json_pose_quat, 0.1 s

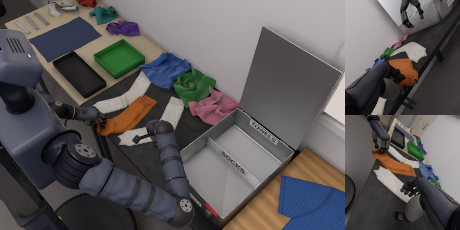R 423 -112 904, 0 0 -100, 36 93 0, 53, tips 15 13 124, 21 81 125, 4 81 125, -12 81 122, -27 82 109. L 317 166 819, 26 -14 -96, -83 46 -30, 4, tips 16 -40 123, 21 -58 125, 4 -59 124, -12 -55 121, -28 -56 109. Base. Camera -26 -738 2062, 41 46 -79, 73 -68 -1
{"right": {"position": [0.423, -0.112, 0.904], "rotation": [0.002, 0.184, 0.983, 0.000], "gripper": 0.053, "thumb": [0.015, 0.013, 0.124], "index": [0.021, 0.081, 0.125], "middle": [0.004, 0.081, 0.125], "ring": [-0.012, 0.081, 0.122], "little": [-0.027, 0.082, 0.109]}, "left": {"position": [0.317, 0.166, 0.819], "rotation": [0.076, -0.501, 0.852, -0.129], "gripper": 0.004, "thumb": [0.016, -0.040, 0.123], "index": [0.021, -0.058, 0.125], "middle": [0.004, -0.059, 0.124], "ring": [-0.012, -0.055, 0.121], "little": [-0.028, -0.056, 0.109]}, "base": [0.000, 0.000, 0.000]}

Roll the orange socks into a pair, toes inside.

{"right": {"middle": [0.004, 0.080, 0.125], "ring": [-0.012, 0.081, 0.121]}, "left": {"position": [0.318, 0.164, 0.820], "rotation": [0.056, -0.504, 0.857, -0.091], "gripper": 0.000, "thumb": [0.016, -0.049, 0.119], "index": [0.020, -0.051, 0.122], "middle": [0.004, -0.056, 0.123], "ring": [-0.013, -0.055, 0.122]}}
